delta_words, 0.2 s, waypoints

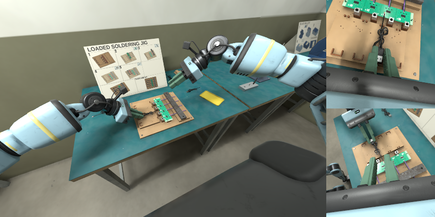R 39 271 412, -75 65 -10, -14 0 99, 17. L -113 407 348, 66 69 30, 41 0 -91, 13. Base. Head -23 46. Camera 449, 0 72 69, 100 0 0

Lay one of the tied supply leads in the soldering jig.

R right 0 L down 3 close 13 B500500500
